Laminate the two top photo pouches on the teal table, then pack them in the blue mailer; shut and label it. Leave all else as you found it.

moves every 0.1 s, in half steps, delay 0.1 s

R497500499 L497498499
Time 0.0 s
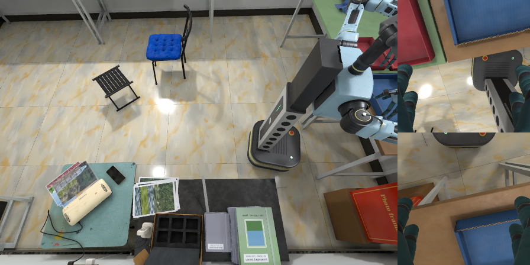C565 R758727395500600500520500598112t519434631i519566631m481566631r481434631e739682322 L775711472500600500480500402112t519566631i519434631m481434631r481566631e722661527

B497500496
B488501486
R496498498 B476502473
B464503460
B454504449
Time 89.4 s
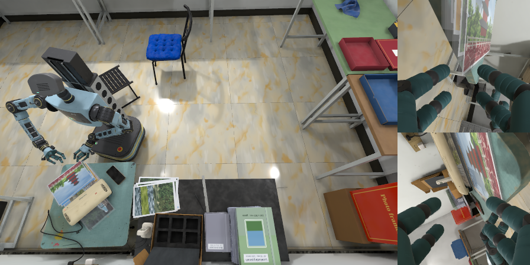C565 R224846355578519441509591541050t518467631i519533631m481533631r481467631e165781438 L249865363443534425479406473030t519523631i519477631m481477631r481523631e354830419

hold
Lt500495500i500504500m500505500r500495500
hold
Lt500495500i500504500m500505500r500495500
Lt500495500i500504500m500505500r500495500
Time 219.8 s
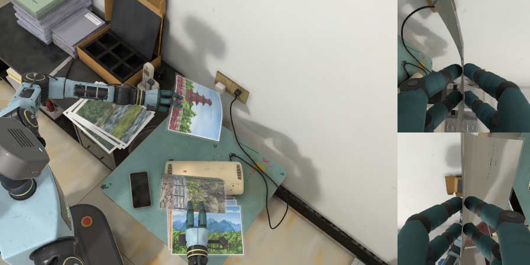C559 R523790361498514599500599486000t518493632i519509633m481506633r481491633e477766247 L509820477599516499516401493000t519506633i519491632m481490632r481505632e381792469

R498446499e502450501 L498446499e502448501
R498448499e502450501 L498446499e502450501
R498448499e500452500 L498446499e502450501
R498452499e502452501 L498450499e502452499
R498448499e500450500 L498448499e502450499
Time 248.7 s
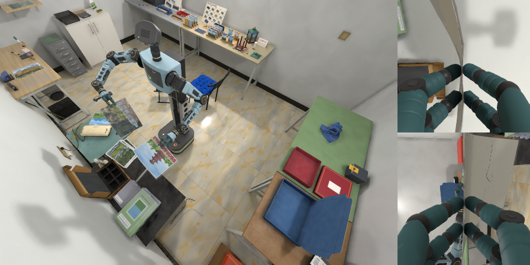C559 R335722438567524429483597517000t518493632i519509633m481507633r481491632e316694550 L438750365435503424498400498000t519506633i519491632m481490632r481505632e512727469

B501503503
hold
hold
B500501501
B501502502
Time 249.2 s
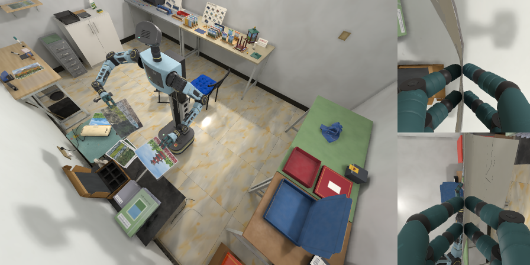C559 R336722437567524430483597517000t518493632i519509633m481507633r481491632e317694548 L439750364436503423498400498000t519506633i519491632m481490632r481505632e513727469

B501503504
B502504505
B502505506
B503506507
B503507508
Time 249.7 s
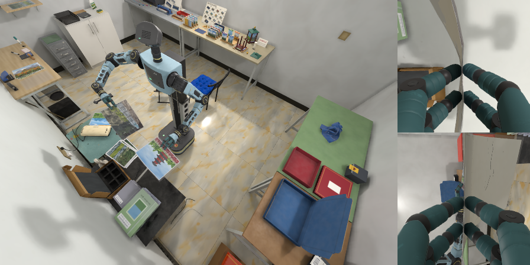C559 R339722432569524431483597517000t518493632i519509633m481507633r481491632e317694543 L443750362437503422498400498000t519506633i519491632m481490632r481505632e515727468

B503508508
B503508509
B504509510
B504509511
B504509511
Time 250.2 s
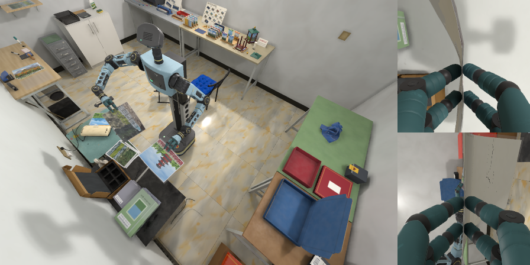C559 R344722424571524434482597516000t518493632i519509633m481507633r481491632e318694535 L450750358440503420498400498000t519506633i519491632m481490632r481505632e518727466

B504510511
B504510511
B504509511
B504509511
B504509510
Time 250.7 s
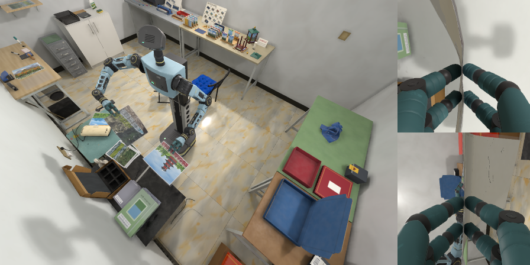C559 R350722415574524437482597515000t518493632i519509633m481507633r481491632e320694525 L459750353444503417499400498000t519506633i519491632m481490632r481505632e522727465

B503509509
B503508509
B503507508
B503506507
B502506506
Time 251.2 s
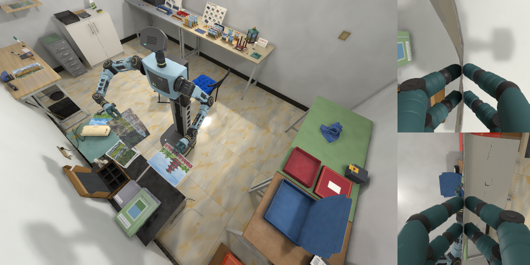C559 R355722409576524439481597515000t518493632i519509633m481507633r481491632e321694517 L467750350446503416499400498000t519506633i519491632m481490632r481505632e526727464

B502505505
B502503504
B501502503
hold
hold
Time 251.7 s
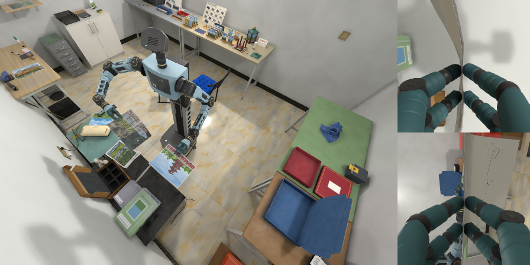C559 R357722406577524440481597514000t518493632i519509633m481507633r481491632e322694514 L469750349447503415499400498000t519506633i519491632m481490632r481505632e527727463

B501501501
B501502503
B501503504
B502504505
B502505506
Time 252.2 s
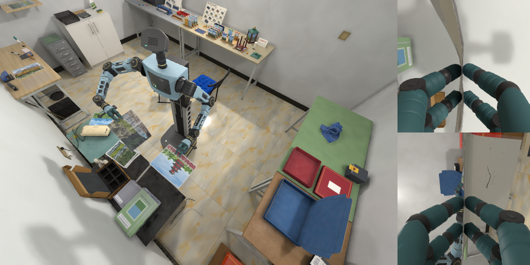C559 R359722404577524441481597514000t518493632i519509633m481507633r481491632e322694511 L472750348448503414499400498000t519506633i519491632m481490632r481505632e528727463

B502506507
B503507507
B503508508
B503508509
B504509510
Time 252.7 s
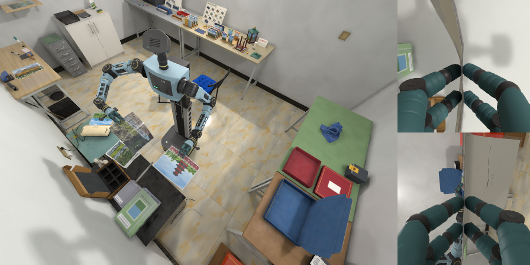C559 R364722398579524444480597514000t518493632i519509633m481507633r481491632e324694504 L478750345451503413499400498000t519506633i519491632m481490632r481505632e532727462

B504509511
B504509511
B504510511
B504510511
B504510511
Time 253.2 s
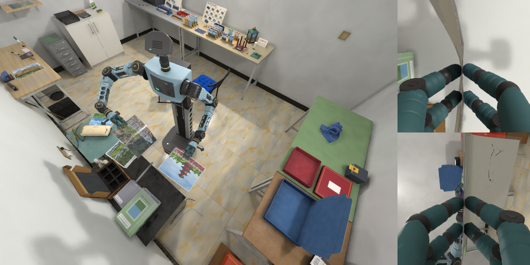C559 R371722390581524447480597513000t518493632i519509633m481507633r481491632e327694494 L488750342455503411499400498000t519506633i519491632m481490632r481505632e536727461

B504509511
B504509510
B504509510
B503508509
B503507508
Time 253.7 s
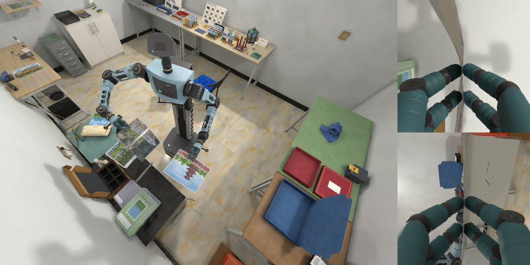C559 R378722383583524450479597512000t518493632i519509633m481507633r481491632e330694485 L496750340458503409499400497000t519506633i519491632m481490632r481505632e540727460

B503507508
B502506507
B502505505
B502504504
B501503503
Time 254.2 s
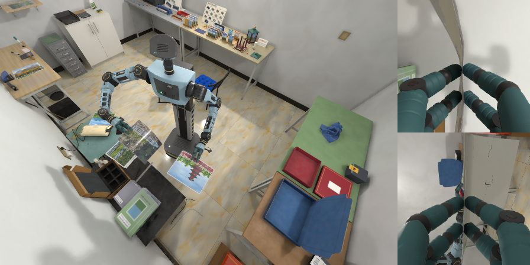C559 R383722378584524452479597511000t518493632i519509633m481507633r481491632e332694480 L502750338460503408499400498000t519506633i519491632m481490632r481505632e543727460

B501501502
hold
B500501501
B500502502
B501503503
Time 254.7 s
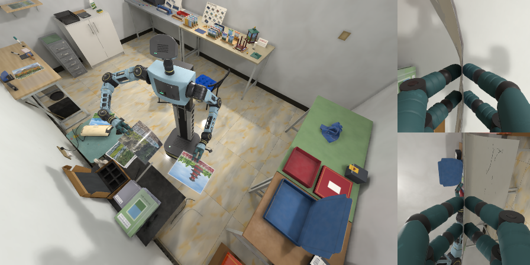C559 R384722378585524453479597511000t518493632i519509633m481507633r481491632e333694479 L503750338461503408499400498000t519506633i519491632m481490632r481505632e543727460

B502503504
B502504505
B502506507
B503507508
B503507508
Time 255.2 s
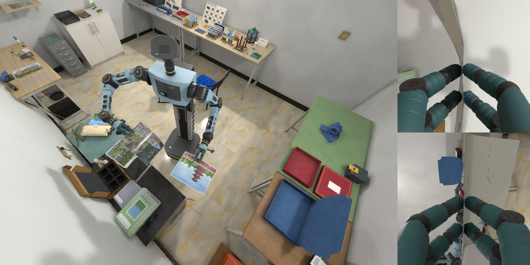C559 R388722374586524454479597511000t518493632i519509633m481507633r481491632e335694474 L508750337463503407499400498000t519506633i519491632m481490632r481505632e546727459

B503508509
B503509510
B504509510
B504509510
B504509511
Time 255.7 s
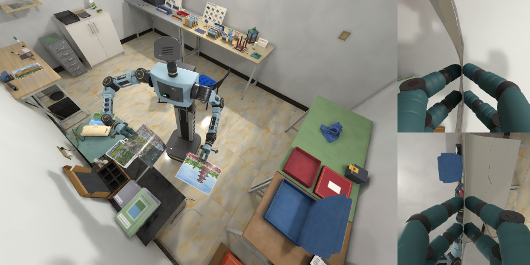C559 R395722368587524458478597510000t518493632i519509633m481507633r481491632e338694465 L517750335466503406499400497000t519506633i519491632m481490632r481505632e550727459

B504510511
B504510511
B504509511
B504509511
B504509510
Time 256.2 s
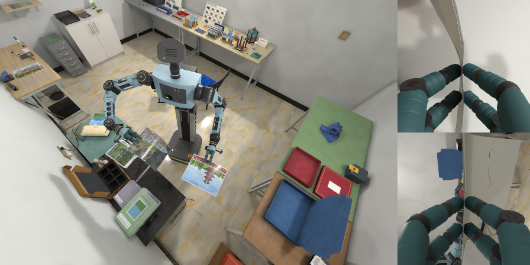C559 R404722361589524461478597509000t518493632i519509633m481507633r481491632e343694456 L527750334470503405499400497000t519506633i519491632m481490632r481505632e554727459

B504509509
B503508509
B503507508
B503506507
B502505506
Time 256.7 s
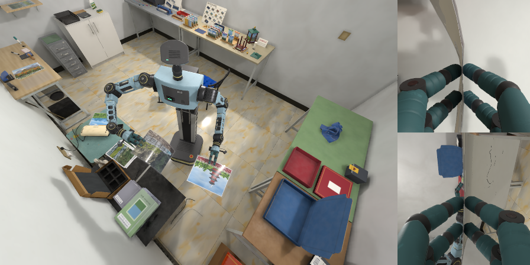C559 R411722356590524464478597508000t518493632i519509633m481507633r481491632e346694449 L534750333474503404499400497000t519506633i519491632m481490632r481505632e558727459

B501504505
B501504504
B501503503
hold
hold
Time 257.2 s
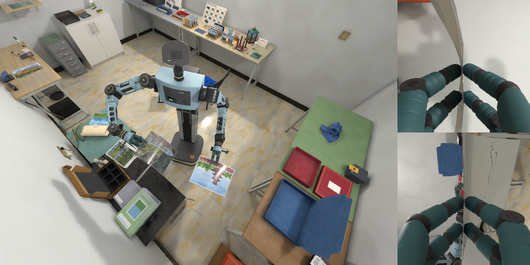C559 R414722354591524466477597508000t518493632i519509633m481507633r481491632e348694447 L538750333475503403499400497000t519506633i519491632m481490632r481505632e559727459

B501501501
B501502503
B501503504
B502504504
B503505505
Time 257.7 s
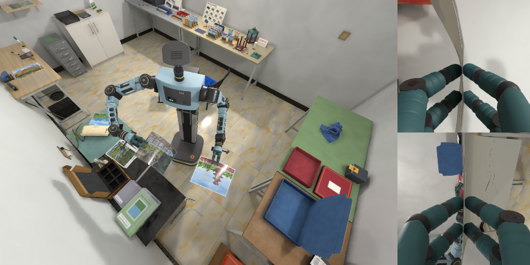C559 R416722353591524466478597508000t518493632i519509633m481507633r481491632e349694444 L540750332476503403499400497000t519506633i519491632m481490632r481505632e560727459

B503506507
B502507508
B503508509
B503508509
B504508510
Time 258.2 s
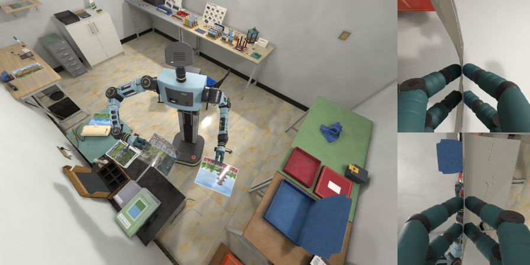C559 R423722348592524469477597507000t518493632i519509633m481507633r481491632e353694438 L547750332479503402499400497000t519506633i519491632m481490632r481505632e564727459

B504509511
B504510511
B504510511
B504509511
B504509511
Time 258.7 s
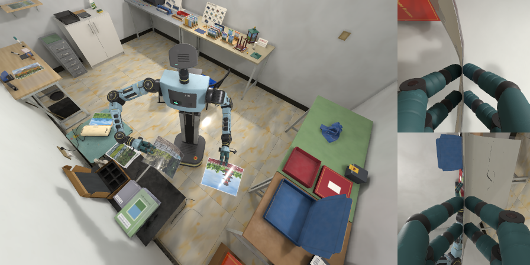C559 R432722343593524473477597506000t518493632i519509633m481507633r481491632e358694430 L557750332483503402500400497000t519506633i519491632m481490632r481505632e568727459

B504510510
B504509510
B503508510
B503508509
B503508508
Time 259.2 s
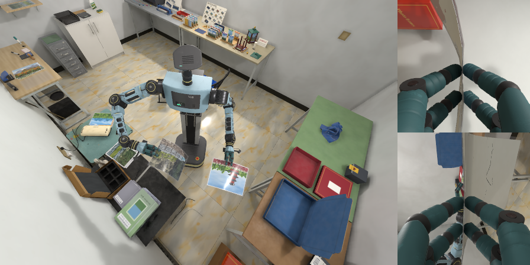C559 R440722338594524477477597505000t518493632i519509633m481507633r481491632e364694422 L566750332487503401500400497000t519506633i519491632m481490632r481505632e572727460

B503507508
B502506507
B502505505
B502503504
B501502503
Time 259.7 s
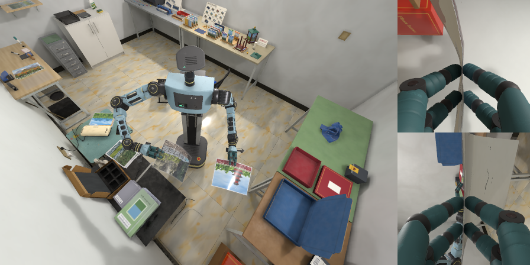C559 R446722335595524479477597505000t518493632i519509633m481507633r481491632e367694417 L572750332489503401500400497000t519506633i519491632m481490632r481505632e575727460

B501502502
hold
B500501501
B500501502
B501502503
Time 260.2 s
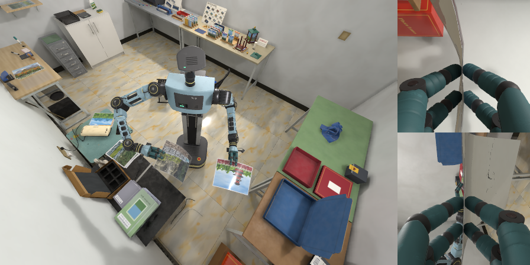C559 R447722335595524480477597505000t518493632i519509633m481507633r481491632e368694416 L573750332490503401500400497000t519506633i519491632m481490632r481505632e575727460

B502504504
B502505505
B502506507
B503507508
B503507508
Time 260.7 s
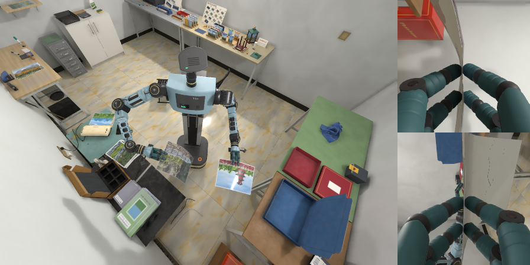C559 R452722332595524482477597504000t518493632i519509633m481507633r481491632e372694412 L578750333492503400500400497000t519506633i519491632m481490632r481505632e578727461

B503508509
B504509510
B504509510
B504509511
B504509511
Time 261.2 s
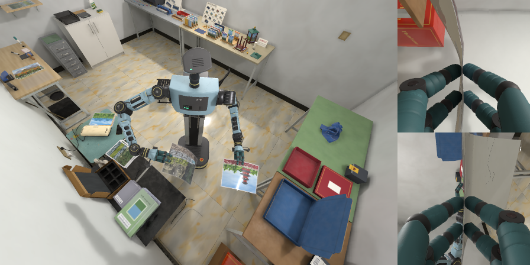C559 R461722328596524485476597503000t518493632i519509633m481507633r481491632e378694405 L587750333496503400500400497000t519506633i519491632m481490632r481505632e582727461

B504510511
B504510511
B504509511
B504509510
B504509510
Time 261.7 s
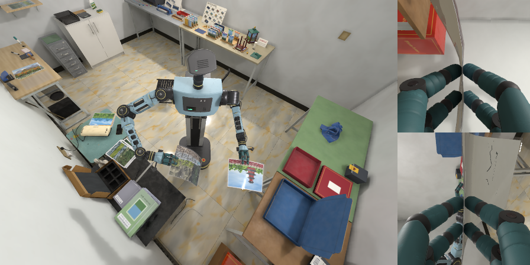C559 R471722325597524489476597502000t518493632i519509633m481507633r481491632e385694398 L597750335500503400500400497000t519506633i519491632m481490632r481505632e586727462

B503508509
B503507509
B503507508
B502506507
B502505505
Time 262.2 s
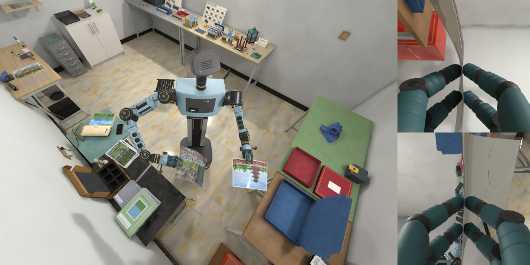C559 R479722322597524492476597501000t518493632i519509633m481507633r481491632e390694392 L604750336503503400500400497000t519506633i519491632m481490632r481505632e589727464

B502504504
B501503504
B501502503
hold
hold
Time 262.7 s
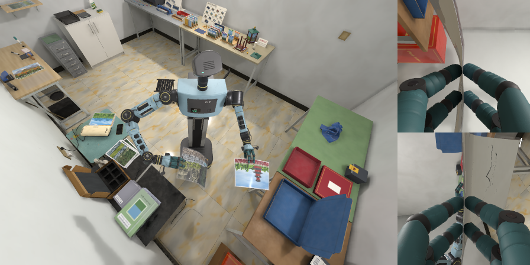C559 R482722321597524494476597501000t518493632i519509633m481507633r481491632e392694390 L607750337504503400500400497000t519506633i519491632m481490632r481505632e590727464

B500502502
B501503503
B502504505
B503506506
B503507507
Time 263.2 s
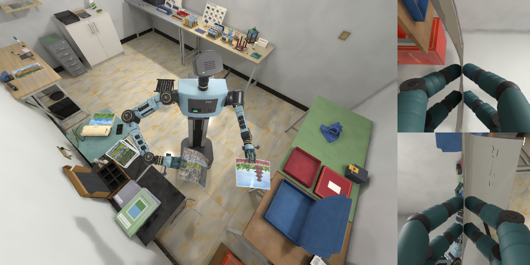C559 R485722320597524495476597501000t518493632i519509633m481507633r481491632e395694388 L610750337506503400500400497000t519506633i519491632m481490632r481505632e592727464

B503507508
B503508510
B504509510
B504509510
B504509511
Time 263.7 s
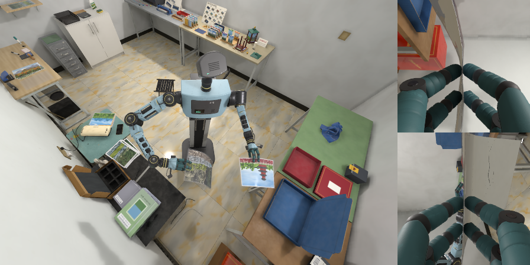C559 R494722318597524498476597500000t518493632i519509633m481507633r481491632e401694382 L618750339509503400500400497000t519506633i519491632m481490632r481505632e596727465

B504510511
B504510511
B503509510
B503508510
B503507509
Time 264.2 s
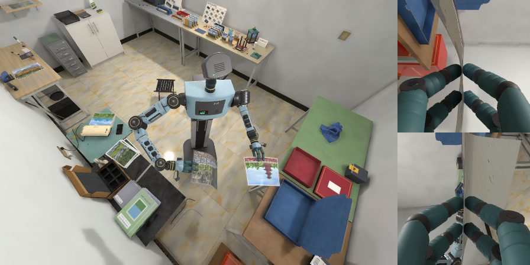C559 R505722315597524502476597499000t518493632i519509633m481507633r481491632e409694376 L627750342513503401500400497000t519506633i519491632m481490632r481505632e600727467

B503507508
B503506506
B502505505
B501503504
B501502502
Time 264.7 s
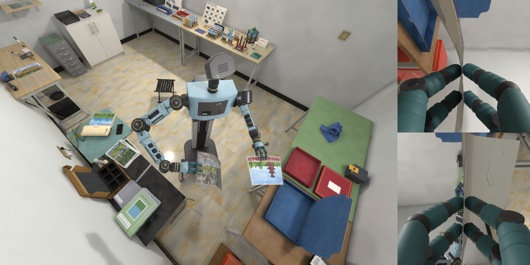C559 R511722314597524505476597498000t518493632i519509633m481507633r481491632e413694373 L633750344515503401501400497000t519506633i519491632m481490632r481505632e602727468

hold
B501500501
hold
B502500502
B504500503
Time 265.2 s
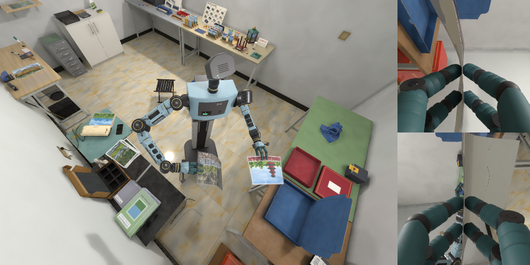C559 R511722314597524505476597498000t518493632i519509633m481507633r481491632e414694372 L633750344516503401500400497000t519506633i519491632m481490632r481505632e602727468

B505500504
B505501505
B506501505
B507501506
B507500507
